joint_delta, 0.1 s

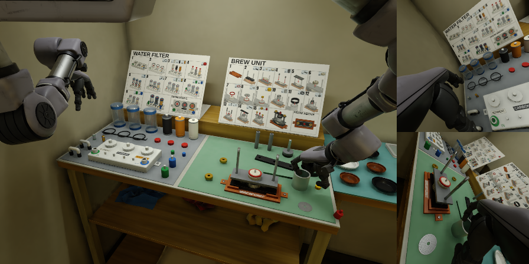R joints -42 55 89 107 -15 -80, 219 -539 75, 11 -14 -98, 87 49 2, 32, tips 15 14 110, 24 79 111, 5 43 74, -11 40 66, -27 38 59. L joints -5 -12 117 -9 -74 -5, 436 224 236, 0 0 -100, -100 0 0, 96, tips 15 12 123, 26 -105 124, 5 -106 125, -16 -106 122, -40 -102 103. Torso joints 720. Base. Camera -415 -207 569, 88 2 -47, 3 -100 1

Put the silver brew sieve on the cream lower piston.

R545457405622425305501t500500500i500499499m500500500r500500499l500500500 L500501500501500501500 B500500500
